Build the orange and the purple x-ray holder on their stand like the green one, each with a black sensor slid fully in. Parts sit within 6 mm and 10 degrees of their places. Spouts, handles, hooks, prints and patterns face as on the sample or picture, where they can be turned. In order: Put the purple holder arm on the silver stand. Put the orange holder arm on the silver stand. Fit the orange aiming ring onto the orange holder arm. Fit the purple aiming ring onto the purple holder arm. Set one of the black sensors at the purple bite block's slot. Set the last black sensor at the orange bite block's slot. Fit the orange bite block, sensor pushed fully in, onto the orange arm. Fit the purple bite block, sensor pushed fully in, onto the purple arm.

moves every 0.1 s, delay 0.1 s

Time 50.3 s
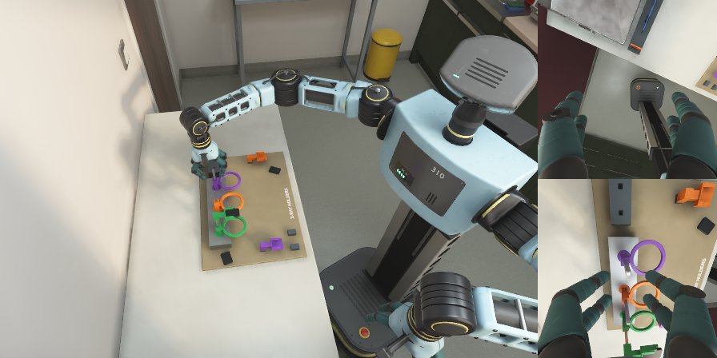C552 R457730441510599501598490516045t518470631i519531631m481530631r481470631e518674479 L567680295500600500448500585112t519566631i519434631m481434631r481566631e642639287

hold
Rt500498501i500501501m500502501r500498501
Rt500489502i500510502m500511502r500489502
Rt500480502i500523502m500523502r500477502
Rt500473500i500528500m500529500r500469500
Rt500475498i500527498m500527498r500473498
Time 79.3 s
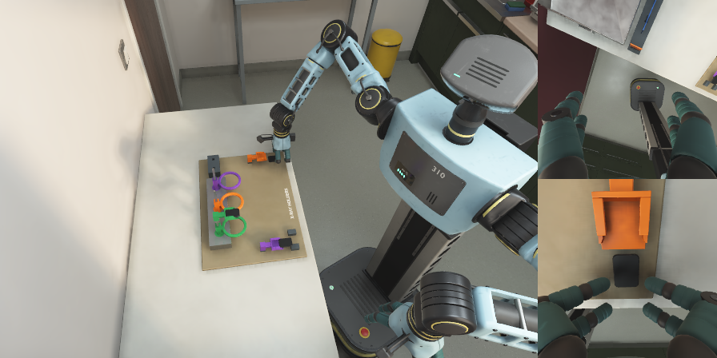C552 R515767488500600500485500599032t519476611i519525611m481524611r481476611e560654515 L567680295500600500448500585112t519566631i519434631m481434631r481566631e642639287

Rt500506500i500493499m500494499r500507499
R501503500t500501500i500499499m500499499r500502499
R501501500t500502498i500496497m500496497r500504497
Ri500495497m500497498
Rt500503499i500494498m500496498r500504498
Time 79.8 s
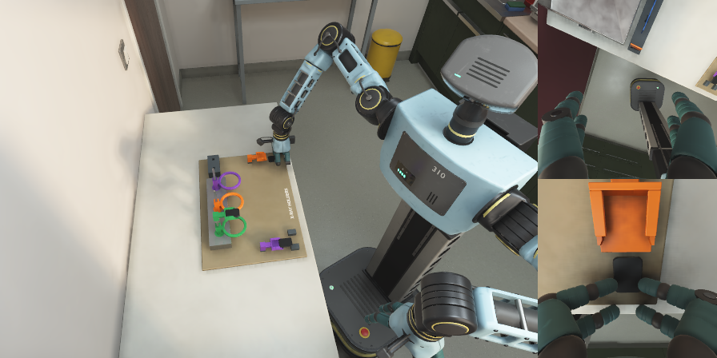C552 R515769488500600500485500599020t519483608i519519608m481516607r481484608e558656514 L567680295500600500448500585112t519566631i519434631m481434631r481566631e642639287

hold
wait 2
R501500501
R500490500
R500479500500500499500t500503499m500499500
R498473498500500498500t500504498i500494497m500498500r500501500e513493503
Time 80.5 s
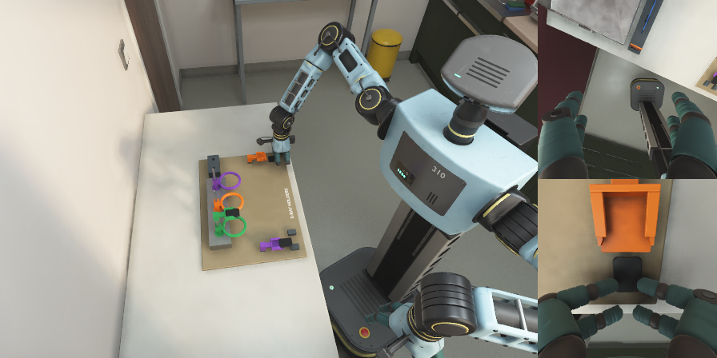C552 R515768488500600500485500599020t519482609i519518609m481514607r481487607e558656514 L567680295500600500448500585112t519566631i519434631m481434631r481566631e642639287

R497474498501501497500t500505497m500498499r500502499
R498483498i500492496m500497499r500503499
R499491499t500506497
Ri500491495m500497499r500503499
Rt500507496i500490494
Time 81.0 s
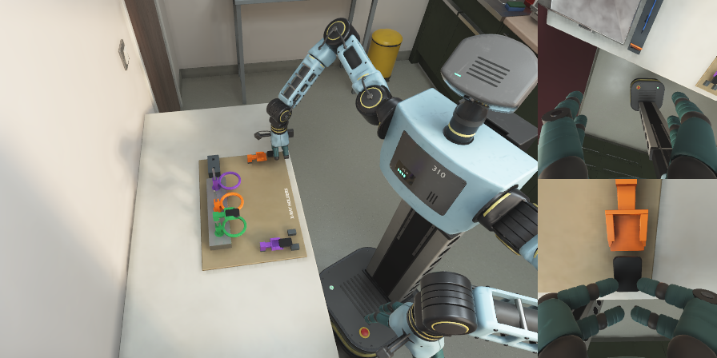C552 R514760487503600501485499599019t519483609i519518610m481511606r481489606e562654515 L567680295500600500448500585112t519566631i519434631m481434631r481566631e642639287

Rt500506497m500498499r500502499
Ri500491495m500500499r500500499
R500501500500500501500t500505498i500492496m500502501r500498501
R499505499501500503500t500504498i500493496
R497507499m500503502r500497502
R496507499t500503498
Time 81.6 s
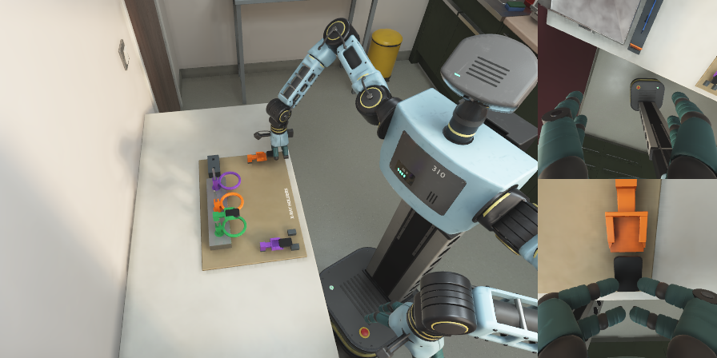C552 R514760487502600501485499599019t519483609i519519610m481510606r481490606e561654515 L567680295500600500448500585112t519566631i519434631m481434631r481566631e642639287

R495505499
R494503499
R494501499t500504498
R495499499500500501500m500499500r500501500
R497499499i500492496
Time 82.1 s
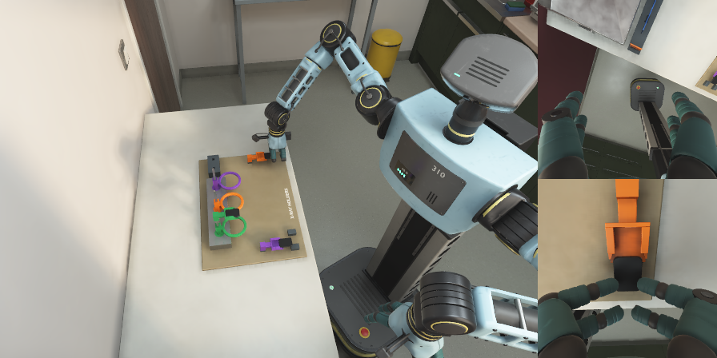C552 R511762487501600502485498599019t519483609i519518610m481512607r481488607e559655515 L567680295500600500448500585112t519566631i519434631m481434631r481566631e642639287

hold
R500499500
Ri500493496
hold
Rm500501500r500499500
